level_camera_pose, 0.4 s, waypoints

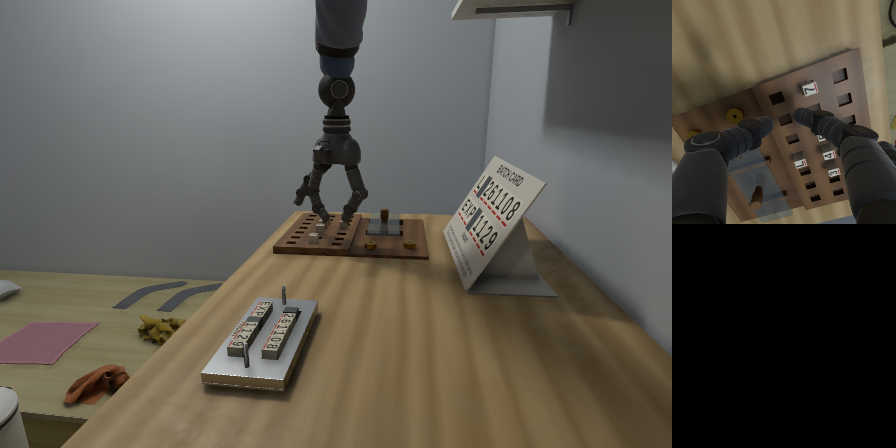R -2 238 932, -1 100 0, -85 -1 53, 71, tips 0 -24 177, 15 20 178, -15 118 160. Base. Camera 1122, 0 27 96, 100 1 0
R500559483499600500415499553071t500500500i500500500m500500500 B500500500

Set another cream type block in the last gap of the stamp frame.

R503561506499600500414499552071
